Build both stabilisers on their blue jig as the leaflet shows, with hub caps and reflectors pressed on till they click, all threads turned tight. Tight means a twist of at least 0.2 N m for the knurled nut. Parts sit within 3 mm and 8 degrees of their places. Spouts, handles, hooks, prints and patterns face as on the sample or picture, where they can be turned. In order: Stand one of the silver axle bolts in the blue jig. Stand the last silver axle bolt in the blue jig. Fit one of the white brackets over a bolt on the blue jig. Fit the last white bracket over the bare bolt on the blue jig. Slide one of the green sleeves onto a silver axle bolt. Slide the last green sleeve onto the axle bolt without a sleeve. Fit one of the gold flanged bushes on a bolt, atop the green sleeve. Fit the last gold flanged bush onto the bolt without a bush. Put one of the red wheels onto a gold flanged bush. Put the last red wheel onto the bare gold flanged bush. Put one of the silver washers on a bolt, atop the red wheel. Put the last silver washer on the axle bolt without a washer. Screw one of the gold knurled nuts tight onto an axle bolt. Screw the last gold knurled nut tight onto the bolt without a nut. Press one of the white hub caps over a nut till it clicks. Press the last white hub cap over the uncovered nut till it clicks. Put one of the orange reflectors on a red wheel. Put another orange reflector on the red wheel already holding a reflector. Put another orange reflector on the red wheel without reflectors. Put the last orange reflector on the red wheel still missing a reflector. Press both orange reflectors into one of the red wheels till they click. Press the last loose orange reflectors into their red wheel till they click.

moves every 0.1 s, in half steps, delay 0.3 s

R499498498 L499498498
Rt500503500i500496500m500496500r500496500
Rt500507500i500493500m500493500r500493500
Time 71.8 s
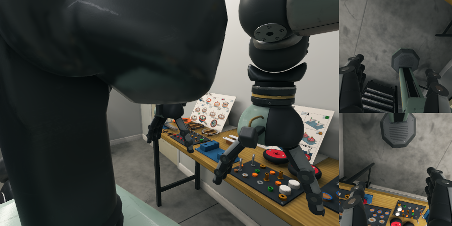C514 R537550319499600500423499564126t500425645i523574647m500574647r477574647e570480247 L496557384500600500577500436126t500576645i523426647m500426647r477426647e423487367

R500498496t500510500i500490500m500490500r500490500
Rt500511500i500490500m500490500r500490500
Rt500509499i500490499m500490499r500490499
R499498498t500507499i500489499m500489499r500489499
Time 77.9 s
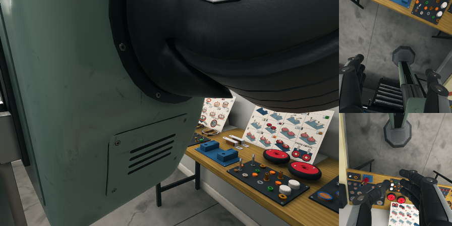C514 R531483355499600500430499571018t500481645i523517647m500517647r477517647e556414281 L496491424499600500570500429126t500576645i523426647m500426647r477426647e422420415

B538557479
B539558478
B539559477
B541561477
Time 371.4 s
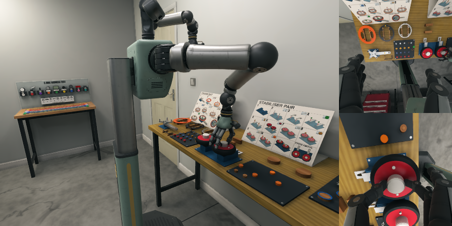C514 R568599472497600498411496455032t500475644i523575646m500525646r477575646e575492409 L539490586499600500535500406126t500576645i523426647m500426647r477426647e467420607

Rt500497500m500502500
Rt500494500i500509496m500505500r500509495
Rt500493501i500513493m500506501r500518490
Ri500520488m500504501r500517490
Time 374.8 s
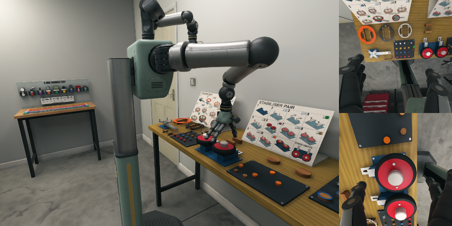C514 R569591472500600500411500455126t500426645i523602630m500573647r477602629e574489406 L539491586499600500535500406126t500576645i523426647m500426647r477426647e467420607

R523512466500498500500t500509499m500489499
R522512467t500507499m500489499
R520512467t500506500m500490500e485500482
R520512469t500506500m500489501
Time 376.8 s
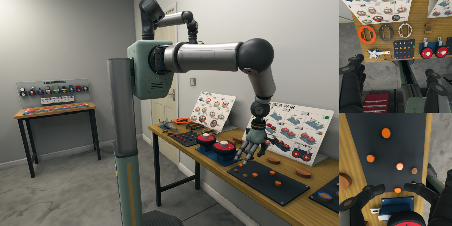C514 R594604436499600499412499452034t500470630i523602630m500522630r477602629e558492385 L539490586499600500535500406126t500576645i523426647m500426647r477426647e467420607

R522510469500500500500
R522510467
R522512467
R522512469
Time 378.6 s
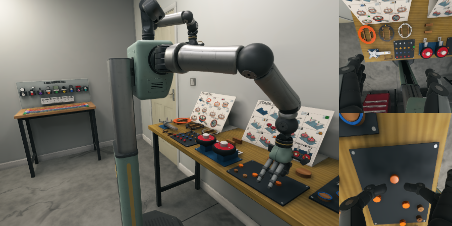C514 R609615414499600498413498450032t500474629i523602630m500524631r477602629e559495386 L539490586499600500535500406126t500576645i523426647m500426647r477426647e467420607

R496524503
R496526503t500501500m500498500
R498518500t500505500m500495500
R498510500t500508500m500491500
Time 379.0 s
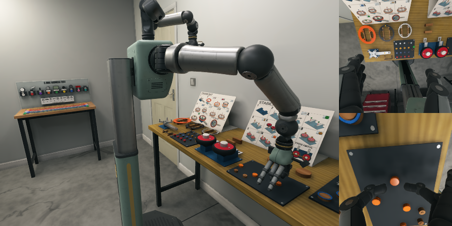C514 R609617414499600498413498450032t500474629i523602630m500524631r477602629e560496387 L539490586499600500535500406126t500576645i523426647m500426647r477426647e467420607

Rt500511500m500493500
Rm500495500
Rt500502500m500495500
Rt500497498m500496498r500500501
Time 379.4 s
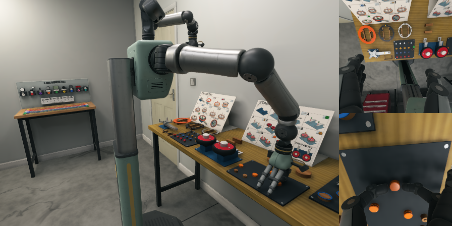C514 R609622414499600498413498450022t500479629i523602630m500518631r477602629e561498388 L539491586499600500535500406126t500576645i523426647m500426647r477426647e467420607

Rt500498497i500496503m500493496r500496503
Ri500494505r500494505
R496494501t500503498i500494505m500495498
R496476501t500505499i500494505m500495499r500497502
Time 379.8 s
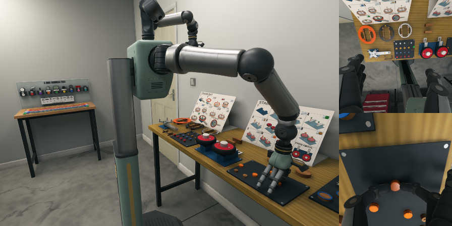C514 R609621414499600498413498450016t500481629i523602630m500515631r477603629e561498388 L539490586499600500535500406126t500576645i523426647m500426647r477426647e467420607

R497458505t500505498i500494505r500499501e493476491
R492436513t500506498i500493505m500493497r500499500
R482422529i500493504r500499500
R463438554t500504499m500493497r500498501
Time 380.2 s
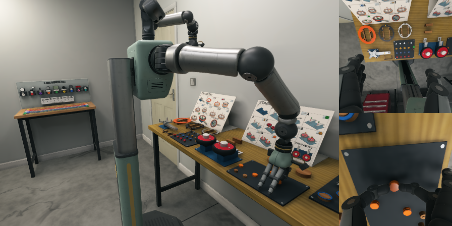C514 R609620414499600498413498450016t500480629i523596635m500514630r477593637e560498387 L539491586499600500535500406126t500576645i523426647m500426647r477426647e467420607

R447460578t500505498i500495503m500492496r500494504
R440472587500498500500t500504498i500493504m500493497r500493504
R440474589t500503498m500496498r500495503
R438476590i500498501r500499500e526490525
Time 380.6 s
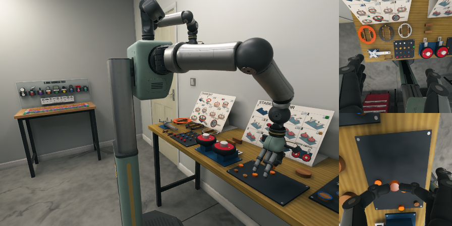C514 R603605423499600499413499451015t500481629i523587640m500514631r477590639e557492383 L539490586499600500535500406126t500576645i523426647m500426647r477426647e467420607

R438476590t500503499i500503498
R440476587i500505497r500502498
R440476587
R438474590i500503498r500502499
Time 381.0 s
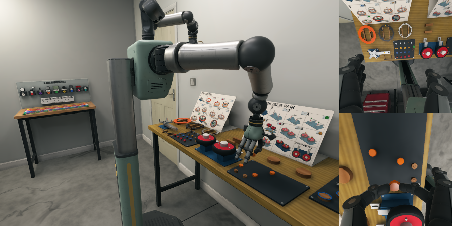C514 R591600443500600499414499450016t500481629i523582643m500514631r477585642e560491386 L539490586499600500535500406126t500576645i523426647m500426647r477426647e467420607

R438476588r500502499e546490568 Le502500500
R439476585e545488574
R442476587e544492585
R440476587t500503498i500499501m500495497r500499501e542494595
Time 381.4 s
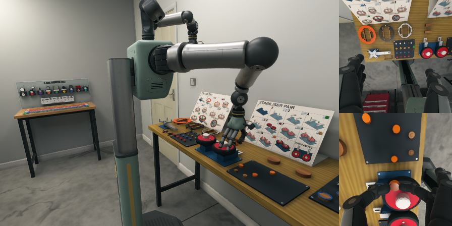C514 R578595462500600499413500450015t500481629i523587640m500514631r477587640e568490396 L539491586499600500535500406126t500576645i523426647m500426647r477426647e467420607

R440476587i500498501m500494497r500498501e538490598
R440476587i500497502r500497502e532480611
R440476587i500497502r500497502e523468622
R441476585i500499501m500495498r500499501e515474617
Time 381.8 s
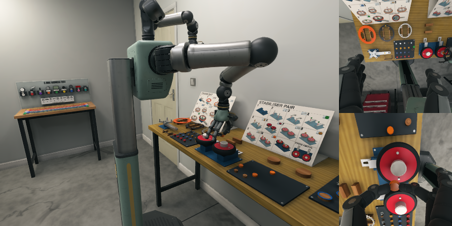C514 R565590482500600499414500450015t500481629i523587640m500514631r477587640e577488414 L539491586499600500535500406126t500576645i523426647m500426647r477426647e467420607

R443478585
R448504574i500502499r500502499
R456528561t500503499i500502498r500502498
R475538534i500502498r500502498
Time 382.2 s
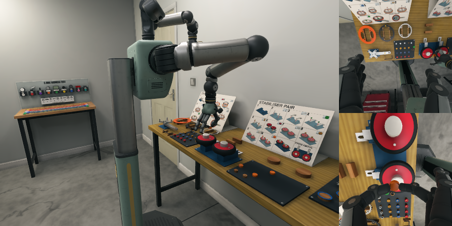C514 R553585501500600499413500450015t500481629i523585642m500514631r477585642e583482440 L539490586499600500535500406126t500576645i523426647m500426647r477426647e467420607

R491534509
R499522496
R499510496
hold
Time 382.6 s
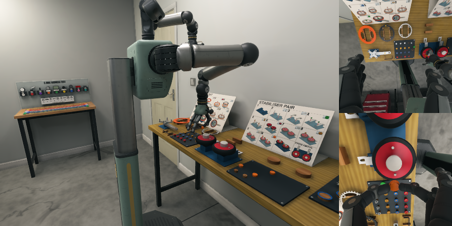C514 R545591513500600499413499450015t500481629i523586640m500514631r477586640e583487458 L539491587499600500535500406126t500576645i523426647m500426647r477426647e467420607

R498500498
hold
hold
R497512496498500500500
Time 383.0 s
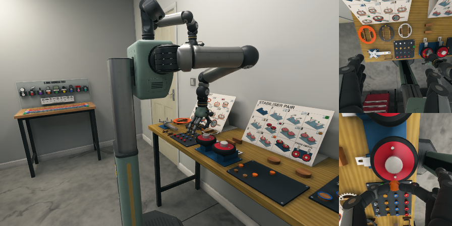C514 R545593512500600500413500450015t500481629i523587640m500514631r477587640e583490458 L539491586499600500535500406126t500576645i523426647m500426647r477426647e467420607

R497524494496500501500
R497530496
R500528498
R500522498
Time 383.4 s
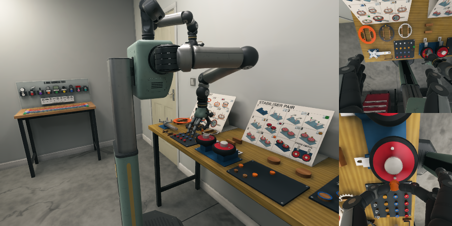C514 R545595512499600499414499450015t500481629i523587640m500514631r477587640e583490458 L539491586500600500535500406126t500576645i523426647m500426647r477426647e467420607

R500512498
R498506498
hold
hold
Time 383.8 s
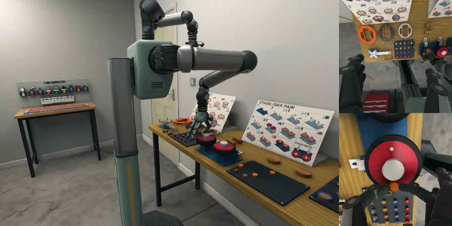C514 R545601512499600498414498450015t500481629i523587640m500514631r477587640e582495460 L539491587499600500535500406126t500576645i523426647m500426647r477426647e467420607

hold
Rt500501499m500498499
R498496498t500500499m500499500
Rt500499500m500501500
Rt500499500
Rt500498500m500502500
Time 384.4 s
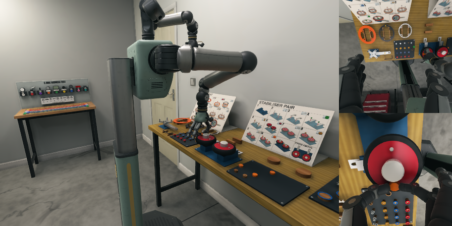C514 R545601512500600498414499450015t500481629i523587640m500514631r477587640e582495460 L539491586499600500535500406126t500576645i523426647m500426647r477426647e467420607

Rt500496500i500507496m500506500r500507496
Rt500494500i500511493m500509500r500509494
Rt500496500i500512492r500510493
Rt500498500i500509493r500509493
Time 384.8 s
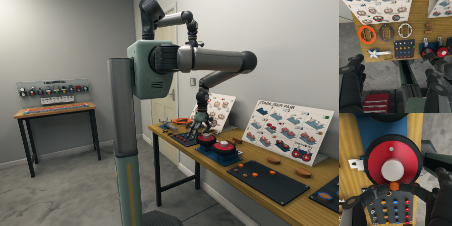C514 R545601512500600498414499450017t500480629i523587640m500515631r477587640e582495460 L539491586500600500535500406126t500576645i523426647m500426647r477426647e467420607

hold
R500490498i500503497r500505496e500486502
R500474498i500502498
R506462485
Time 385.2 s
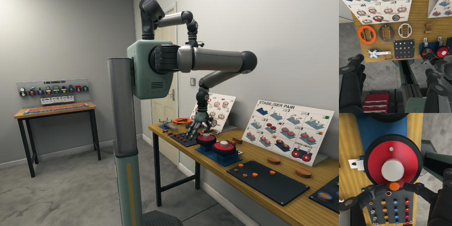C514 R545601512500600498414499450029t500475629i523598633m500522631r477596634e582495460 L539491586499600500535500406126t500576645i523426647m500426647r477426647e467420607

R519462465
R536472442
R546488425
R553498416
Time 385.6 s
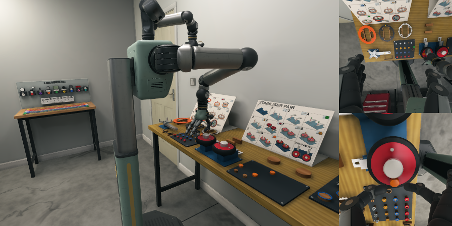C514 R546596511500600498414499450031t500475629i523602629m500523631r477602630e583491458 L539491587499600500535500406126t500576645i523426647m500426647r477426647e467420607

R554502411
R552502414e482490389
R551502418502500500500e473492399
R553502418e468494400
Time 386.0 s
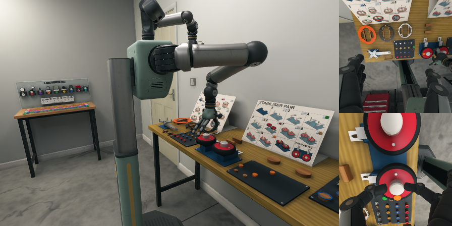C514 R554593499499600498414499450031t500475629i523602629m500523631r477602629e583487438 L539491587500600500535500406126t500576645i523426647m500426647r477426647e467420607

R553500416e462498406
R555500415e459498411
R555502417e459502423
R550514422500502500500e463504439
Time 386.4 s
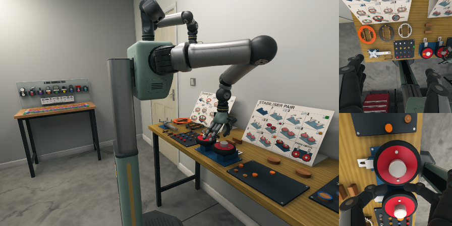C514 R568594477499600499414499450031t500475629i523602629m500523631r477602629e577486415 L539491586499600500535500406126t500576645i523426647m500426647r477426647e467420607

R543538431e469528450
R530558453500500498500
R511576478
R501570496
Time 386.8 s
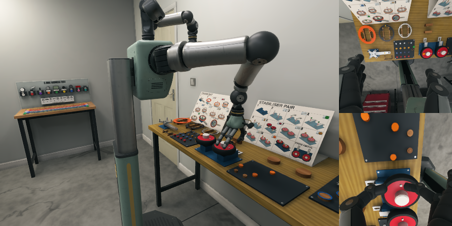C514 R580595459499600499413498450031t500475629i523602629m500523631r477602629e568486397 L539490586500600500535500406126t500576645i523426647m500426647r477426647e467420607

R496550501
R496528503
R496512501
R498502500
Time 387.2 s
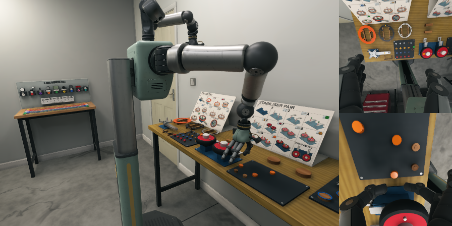C514 R584610452499600499413498450031t500475629i523602629m500523631r477602629e567494395 L539490586499600500535500406126t500576645i523426647m500426647r477426647e467420607

hold
hold
hold
hold
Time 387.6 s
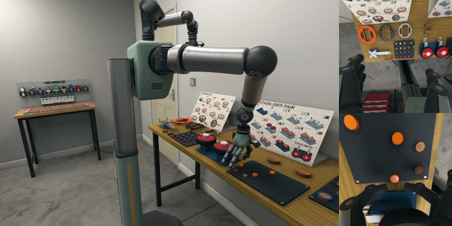C514 R584615452499600499413499450031t500475629i523602629m500523631r477602629e568496396 L539490586499600500535500406126t500576645i523426647m500426647r477426647e467420607

hold
R496498501
hold
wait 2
R498508500
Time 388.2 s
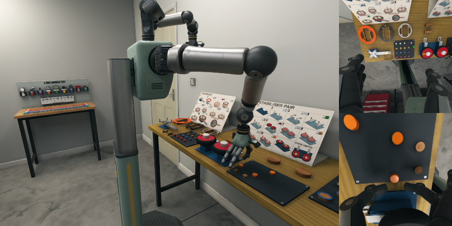C514 R584615452499600499413499450031t500475629i523602629m500523631r477602629e568496396 L539491586499600500535500406126t500576645i523426647m500426647r477426647e467420607

R498520500
R498528502
R500528502t500502500m500498500
R498520500t500505500m500494500
R498508500t500509500m500491500
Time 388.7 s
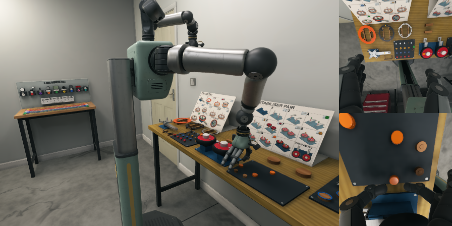C514 R584618452499600499413499450031t500475629i523602629m500523631r477602629e568498397 L539491586499600500535500406126t500576645i523426647m500426647r477426647e467420607

R498502500t500510500m500494500
Rt500503500m500494500
Rt500496499m500499499
Rt500497498i500499501m500495497r500499501
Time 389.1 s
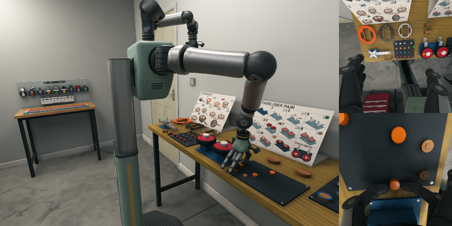C514 R584622452499600499413499450022t500479629i523602629m500519631r477602629e569500399 L539491586499600500535500406126t500576645i523426647m500426647r477426647e467420607

Rt500500498i500497503m500494496r500496504
Rt500503498i500495504m500493497r500494505
Rt500504499i500494505m500494498r500494505
Ri500494505m500493498r500494505
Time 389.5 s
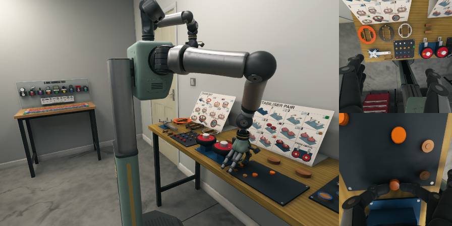C514 R584622452500600499413499450017t500480628i523602629m500514630r477602630e569500399 L539491586499600500535500406126t500576645i523426647m500426647r477426647e467420607

R498496500t500505498i500494505m500492497r500494505
R498486500t500506498i500493505r500493505
R498472500i500493504m500491496r500495503
R498448500i500493504r500497502
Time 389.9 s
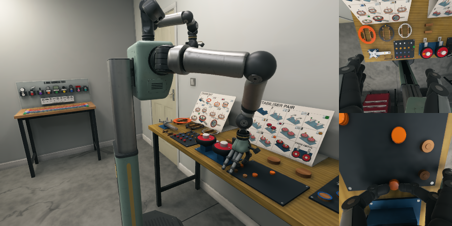C514 R584622452500600499413499450016t500480629i523596634m500513630r477596635e569500399 L539491586499600500535500406126t500576645i523426647m500426647r477426647e467420607

R498420500i500493504r500496502e489462479
R493406509i500493504r500494503e492456483
R483406521i500493504r500495503e499460496
R470424543i500493503r500495503e510470515
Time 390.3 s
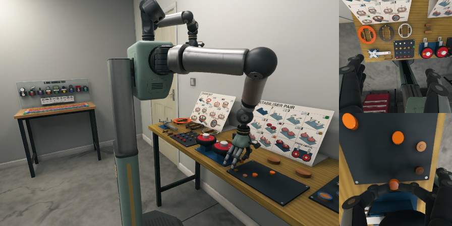C514 R584615452499600499413499450015t500480629i523588640m500513631r477589639e568497397 L539491586499600500535500406126t500576645i523426647m500426647r477426647e467420607

R453456567r500495502e531480544
R441480583r500497501
R438488588
R438490588r500497501
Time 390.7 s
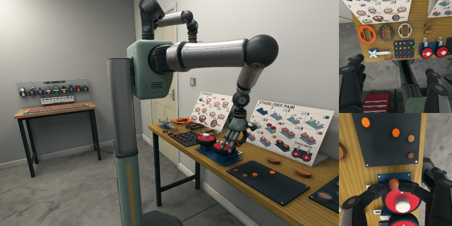C514 R579595459500600499413500451015t500480629i523579644m500513631r477583643e567489395 L539490586499600500535500406126t500576645i523426647m500426647r477426647e467420607

R437490586
R437490584
R441490581e527502605
R453496565e518502586
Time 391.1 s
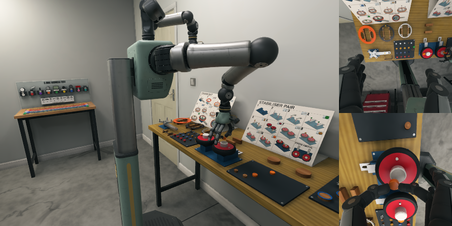C514 R567593479500600499413499450015t500480629i523577645m500513631r477579644e576488412 L539491586499600500535500406126t500576645i523426647m500426647r477426647e467420607

R470504543e510502555
R485508520e504508528
R493506505e502506512
hold
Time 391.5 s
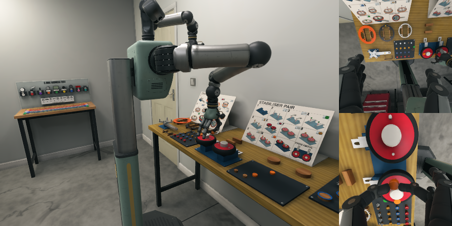C514 R555592495500600499413499450015t500480629i523577645m500513631r477578645e583489433 L539491587499600500535500406126t500576645i523426647m500426647r477426647e467420607

R498500498
hold
hold
R498512500502500500500
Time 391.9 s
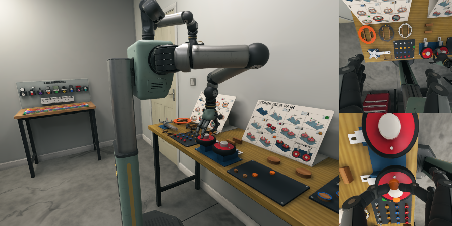C514 R554593497500600499413499450015t500480629i523577645m500513631r477578645e583490438 L539491586499600500535500406126t500576645i523426647m500426647r477426647e467420607

R496524501
R496530499502500500500
R498528498
R498522498
R498514500
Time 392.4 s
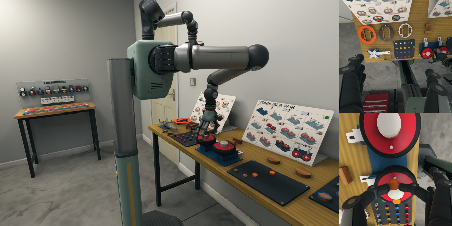C514 R554596497500600500413500450015t500480629i523577645m500513631r477578645e583492438 L539491586499600500535500406126t500576645i523426647m500426647r477426647e467420607

R498506498
R498502498
hold
hold
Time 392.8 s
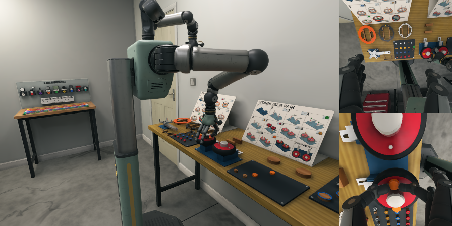C514 R554601497500600501413500450015t500480629i523577645m500513631r477578645e583495438 L539491586499600500535500406126t500576645i523426647m500426647r477426647e467420607

R498498498t500503499m500495498
Rt500499500m500499500
R498498500m500501500
Rt500499500
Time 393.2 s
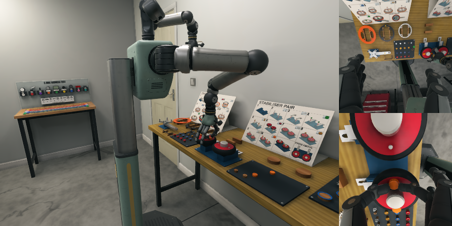C514 R554601497500600501413500450015t500480629i523577645m500513631r477578645e583496438 L539491586499600500535500406126t500576645i523426647m500426647r477426647e467420607

Rt500499500i500502499m500502500r500502499
R498498498t500496500i500512494m500507500r500512494
Rt500494500i500514492m500509500r500517491
Rt500496500i500517490m500508500
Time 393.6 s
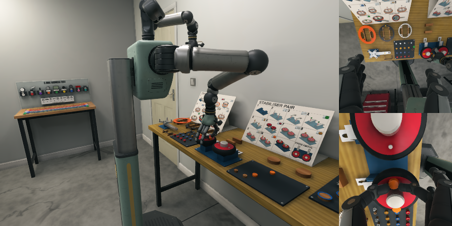C514 R554601497500600501413500450016t500480629i523577645m500513631r477578645e583496438 L539491586499600500535500406126t500576645i523426647m500426647r477426647e467420607

Ri500512492r500513491
R499500496i500509494r500509493
Ri500507494
Rr500504496
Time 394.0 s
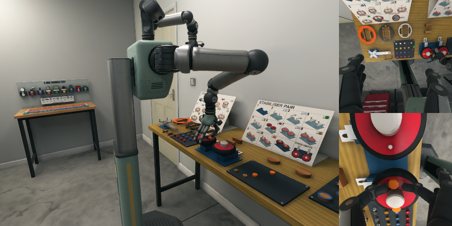C514 R554601497500600501413500450028t500475629i523590638m500521631r477592638e583496438 L539491586499600500535500406126t500576645i523426647m500426647r477426647e467420607

Rt500501500
Rr500502498
R498488500i500501499r500504496
R498472498r500504496
